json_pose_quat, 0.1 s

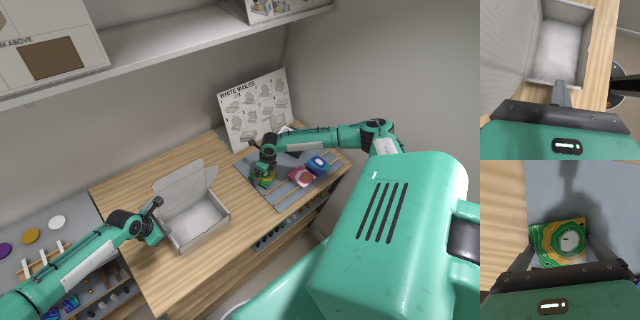R 579 -349 845, 0 0 -100, 35 -94 0, 110. L 530 131 934, 3 -50 -86, -100 -7 0, 0. Base. Camera 112 206 1799, 48 -42 -77, -58 -81 8
{"right": {"position": [0.579, -0.349, 0.845], "rotation": [0.002, 0.984, 0.175, 0.002], "gripper": 0.110}, "left": {"position": [0.530, 0.131, 0.934], "rotation": [0.180, 0.706, -0.659, 0.189], "gripper": 0.000}, "base": [0.000, 0.000, 0.000]}

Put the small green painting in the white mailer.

{"right": {"position": [0.579, -0.348, 0.841], "rotation": [0.004, 0.985, 0.172, 0.004]}, "left": {"position": [0.530, 0.130, 0.934]}}
